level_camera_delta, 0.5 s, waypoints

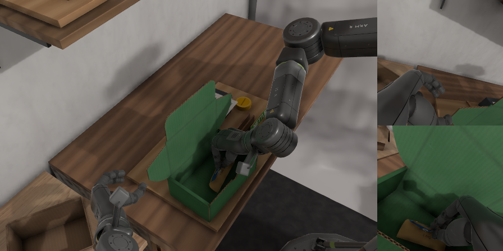R 43 768 595, -13 99 11, -78 -17 60, 0, tips 14 38 126, 25 49 125, 7 52 126, -10 42 58, -22 41 52. L -167 638 449, 41 47 78, 88 0 -47, 42, tips 15 -18 124, 24 -75 125, 6 -76 125, -10 -40 66, -21 -39 60. Base. Camera 840, -4 72 69, 100 6 0

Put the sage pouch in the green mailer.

R489517510509500511500t502514496i498494498m499495498r500500500l501499501 L500500500500500500501t500500500i500500500m500500500r500500500l500500500 B500500500
